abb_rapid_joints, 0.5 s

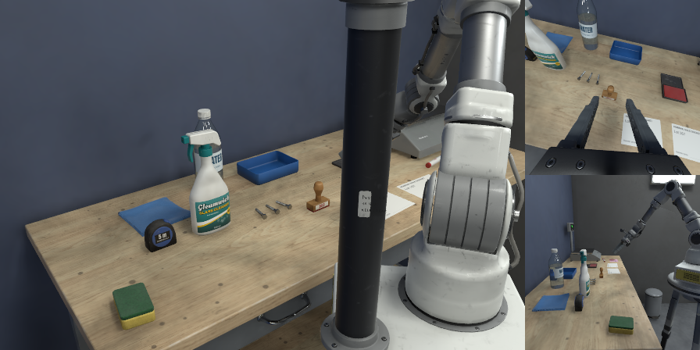R joints 12 30 15 116 82 27 51, 556 140 201, 44 56 -70, 81 -59 4, 50. Torso joints 420. Camera -586 169 654, 90 15 -42, 16 -99 -3
MoveAbsJ [12.1,30.4,15.3,115.8,82.0,27.1,51.0], vmax, fine, tool0;
g_MoveTo 50.0;
Set_torso [419.8];

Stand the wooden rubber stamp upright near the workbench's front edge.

MoveAbsJ [-15.2,36.4,-4.7,104.8,55.5,21.2,100.3], vmax, fine, tool0;
